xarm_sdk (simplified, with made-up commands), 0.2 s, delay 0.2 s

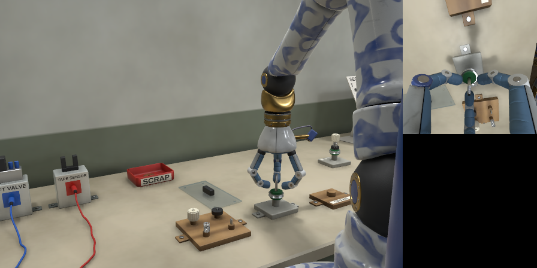R 442 -123 64, 0 -1 -100, -75 66 -1, 30, tips 0 -23 132, 20 11 133, -21 11 133. Base. Camera -187 387 379, 87 -44 -23, -45 -89 -3
arm.set_servo_cartesian([441.7, -123.0, 63.5, -179.6, -0.1, -131.1])
arm.set_gripper_position(180)
arm.move_thumb(0.0, -23.0, 132.4)
arm.move_index(20.1, 11.0, 132.6)
arm.move_middle(-20.5, 10.8, 132.9)
base.move(0.0, 0.0, 0.0)

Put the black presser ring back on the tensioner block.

arm.set_servo_cartesian([441.8, -116.8, 105.0, -180.0, 0.2, -131.6])
arm.set_gripper_position(181)
arm.move_thumb(0.0, -22.9, 132.4)
arm.move_index(19.7, 10.7, 132.5)
arm.move_middle(-20.8, 11.0, 132.8)
base.move(0.1, 0.2, 0.0)
